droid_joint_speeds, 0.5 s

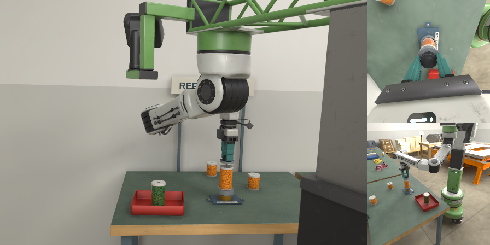R joints -10 70 81 98 -71 -101 -159, 682 -301 1041, 0 0 -100, -96 27 0, 40. Torso joints 532. Base. Camera -386 524 1376, 86 -49 -15, -49 -87 3

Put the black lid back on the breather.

[0.00, -0.02, 0.01, -0.01, 0.02, 0.01, 0.00, 0.99, 0.000, 0.000, 0.000, 0.000]
